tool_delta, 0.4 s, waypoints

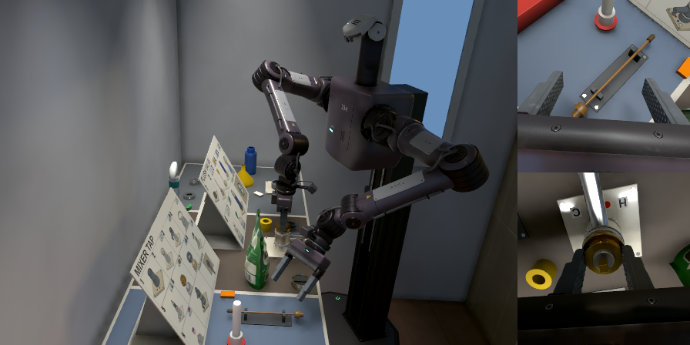R 117 755 1266, 0 100 0, -12 0 -99, 40. L 112 752 935, -56 70 -44, -62 0 79, 90. Base. Camera 860, 2 41 91, 100 -4 0

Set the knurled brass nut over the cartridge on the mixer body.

R501499502500500552495 L500500500 B500500500
